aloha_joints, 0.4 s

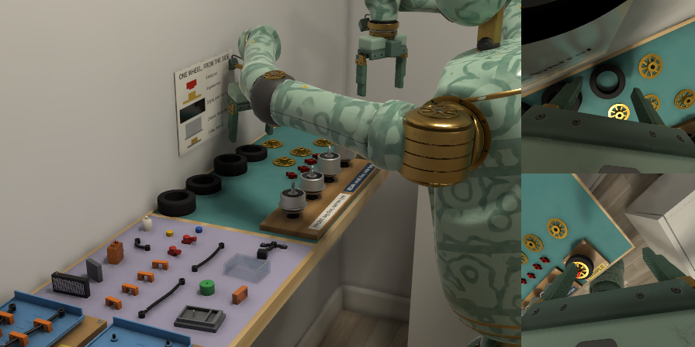R joints 138 61 -108 109 -111 118 -155, 482 -313 131, 0 0 -100, -32 -95 0, 110. L joints 107 -3 -82 51 112 -102 61, 660 -41 61, 21 -11 -97, -42 -91 1, 82. Torso joints 196. Camera -271 1196 558, 55 -75 -36, -81 -59 -1
[1.870, -0.050, -1.431, 0.898, 1.959, -1.784, 1.065, 0.74, 2.411, 1.067, -1.878, 1.906, -1.945, 2.061, -2.701, 1.00, 0.196]

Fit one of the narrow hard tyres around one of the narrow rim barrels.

[1.861, -0.050, -1.434, 0.901, 1.944, -1.770, 1.064, 0.74, 2.411, 1.066, -1.878, 1.905, -1.945, 2.061, -2.701, 1.00, 0.196]
